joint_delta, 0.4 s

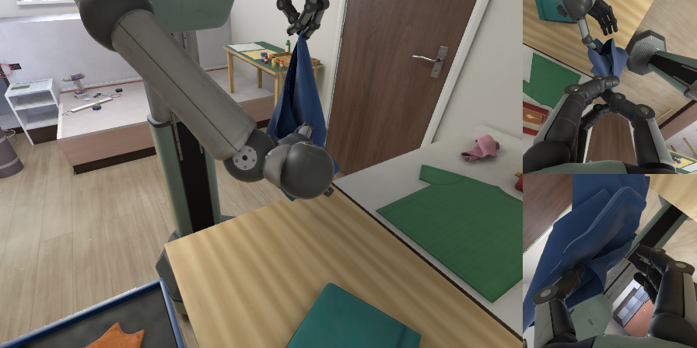R joints 77 6 -136 34 30 100 -67, 522 -11 274, -75 51 -42, -9 -70 -71, 76, tips 0 -48 145, 23 46 147, 0 45 146, -23 45 146. L joints 147 9 -132 109 -43 44 -156, 477 49 503, 1 0 -100, -96 -29 -1, 0, tips 0 -3 140, 23 4 141, 0 -17 149, -23 4 142. Torso joints 923. Base. Camera 910 -364 594, -65 48 -59, 60 80 0

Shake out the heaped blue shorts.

R505489474502552483471489t500506500i500495500m500494500r500494500 Lt500490494i500499500m500523491r500500500 B500500500
